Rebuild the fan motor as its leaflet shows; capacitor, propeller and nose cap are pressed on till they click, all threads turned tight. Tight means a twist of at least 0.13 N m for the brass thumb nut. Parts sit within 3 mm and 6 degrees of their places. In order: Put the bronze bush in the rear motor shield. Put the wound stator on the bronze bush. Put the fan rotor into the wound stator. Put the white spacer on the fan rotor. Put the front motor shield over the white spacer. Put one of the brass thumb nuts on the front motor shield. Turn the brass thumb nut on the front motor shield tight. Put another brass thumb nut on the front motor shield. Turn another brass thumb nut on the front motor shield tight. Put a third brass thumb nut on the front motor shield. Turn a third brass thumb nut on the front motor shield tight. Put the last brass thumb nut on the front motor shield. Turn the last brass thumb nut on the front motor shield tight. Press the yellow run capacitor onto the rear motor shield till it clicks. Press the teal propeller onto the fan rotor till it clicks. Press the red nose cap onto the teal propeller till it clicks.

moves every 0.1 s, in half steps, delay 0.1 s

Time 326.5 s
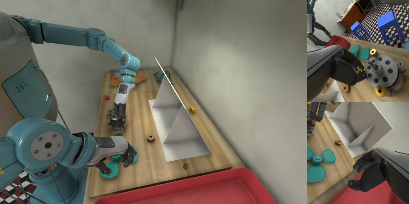C537 R476595305500600500582500557032t515523624i524570625m506570626e413537233 L468609374500600500519500598008t520463624i524440625m506441624e427548448

hold
hold
L497500500500500500500t494489496i498507498m500503499
L497500500500494500500t498496499i499502500m500501500
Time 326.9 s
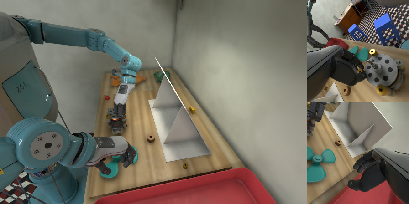C537 R476595305500600500582500557032t515523624i524570625m506570626e413537233 L468609374500600500522500598008t520463623i524440625m506441624e428549447

L497500500500474500500t500501500i500499500m500499500e494488521
L497500500500454500500t500501500m500498500
L497500500500464500500t500501500i500498500m500497500
Lt500502500i500497500m500497500
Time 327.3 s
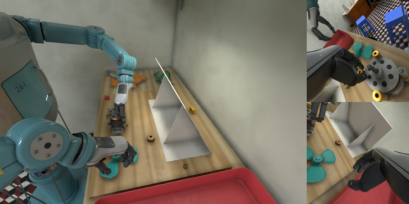C537 R476595305500600500582500557032t515523624i524570625m506570626e413537233 L468609374500600500500500600011t519466624i524439625m505440624e427546451

Lt499506500i500495500m500494500
Lt498508500i500495500m501494501
Lt497506500m501496501
R504502502 L501496502t497504500i500497500m501498501
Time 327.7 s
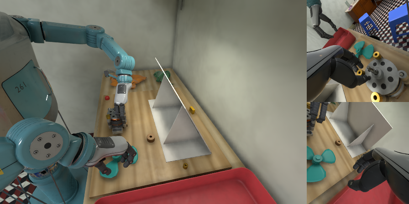C537 R476595304500600500582500557032t515523624i524570625m506570626e413537233 L467609374500600500498500600023t518472624i524434625m506433624e426546452

R525510510500504500500 L501474504500498500500t498507500i500493500m500494500
R551520519500510500500 L498452513500494500500t499512500i500488500m500488500
R576530529500516500500 L492446536500482500500t499513500i500488500m500488500
R591536535500520500500e579530554 L484454561500472500500e465456570
